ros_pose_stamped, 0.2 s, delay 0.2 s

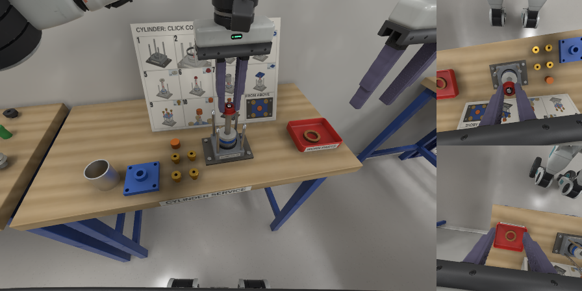R 463 -322 198, 0 0 -100, -19 98 0, 62. L 485 -21 165, 0 0 -100, -19 98 0, 25. Base. Head 0 50. Camera 147 1 424, 64 1 -77, 1 -100 0
right_pose: {position: {x: 0.4629, y: -0.3223, z: 0.1984}, orientation: {x: -0.096, y: 0.995, z: 0.000, w: 0.000}}
right_gripper: {position: 0.0622}
left_pose: {position: {x: 0.4854, y: -0.0215, z: 0.1652}, orientation: {x: -0.097, y: 0.995, z: 0.000, w: 0.000}}
left_gripper: {position: 0.0245}
base: {forward: 0.0000, left: 0.0000, turn_left: 0.000}
head: {pan: 0.009, tilt: 0.878}

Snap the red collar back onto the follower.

left_pose: {position: {x: 0.4854, y: -0.0215, z: 0.1450}, orientation: {x: -0.097, y: 0.995, z: -0.001, w: 0.001}}
left_gripper: {position: 0.0000}
base: {forward: -0.0001, left: 0.0000, turn_left: 0.000}
